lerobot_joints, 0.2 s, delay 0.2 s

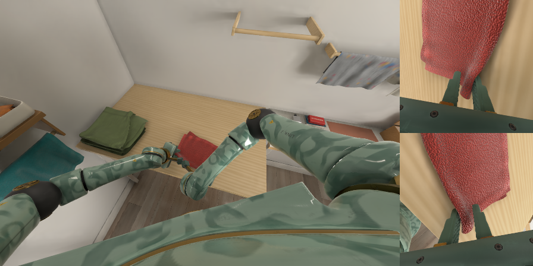R joints 65 8 -127 103 76 -119 113, 313 -113 830, 43 -40 -81, 56 -58 59, 23. L joints 50 25 -92 89 37 -48 -37, 449 21 827, 43 -40 -81, -57 58 -58, 21. Torso joints 431. Base. Head -14 54. Camera 108 -18 1458, 56 -14 -81, -25 -97 0
{"right_j1.pos": 65.1, "right_j2.pos": 8.0, "right_j3.pos": -126.7, "right_j4.pos": 102.9, "right_j5.pos": 76.4, "right_j6.pos": -119.1, "right_j7.pos": 112.9, "right_grip.pos": 20, "left_j1.pos": 49.8, "left_j2.pos": 25.3, "left_j3.pos": -91.5, "left_j4.pos": 88.9, "left_j5.pos": 37.3, "left_j6.pos": -48.3, "left_j7.pos": -36.9, "left_grip.pos": 19, "t1.pos": 430.6, "forward.pos": 0.0, "left.pos": 0.0, "turn_left.pos": 0.0, "pan.pos": -14.4, "tilt.pos": 54.4}

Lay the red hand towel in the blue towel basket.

{"right_j1.pos": 64.8, "right_j2.pos": 7.5, "right_j3.pos": -126.3, "right_j4.pos": 103.1, "right_j5.pos": 76.7, "right_j6.pos": -118.9, "right_j7.pos": 113.1, "right_grip.pos": 20, "left_j1.pos": 49.8, "left_j2.pos": 26.4, "left_j3.pos": -91.7, "left_j4.pos": 90.6, "left_j5.pos": 38.1, "left_j6.pos": -49.4, "left_j7.pos": -36.5, "left_grip.pos": 20, "t1.pos": 430.6, "forward.pos": 0.0, "left.pos": -0.1, "turn_left.pos": 0.0, "pan.pos": -14.3, "tilt.pos": 54.3}
